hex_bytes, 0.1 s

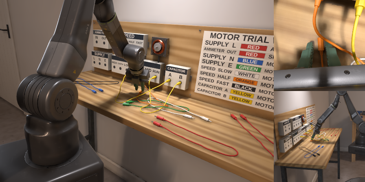R 32 335 967, 16 87 46, 95 0 -32, 24. Base. Camera 1187, 2 34 94, 100 -5 0

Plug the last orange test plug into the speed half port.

7F5803834800800800C94800800800
